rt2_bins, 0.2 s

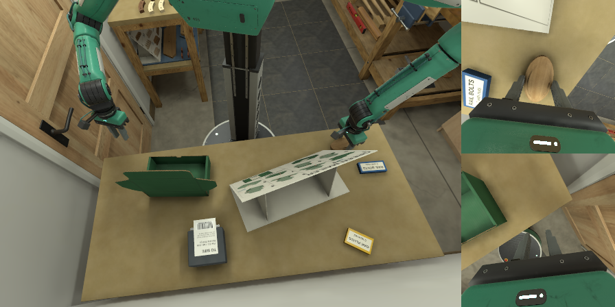R 439 -342 137, 17 0 -98, 0 -100 0, 32. L 178 516 15, -4 6 -100, -84 -55 0, 56. Base. Camera 760 250 876, -43 -18 -89, -28 96 -6

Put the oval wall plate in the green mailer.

0 128 128 128 128 128 128 181 130 124 154 128 128 130 148 128 128 128
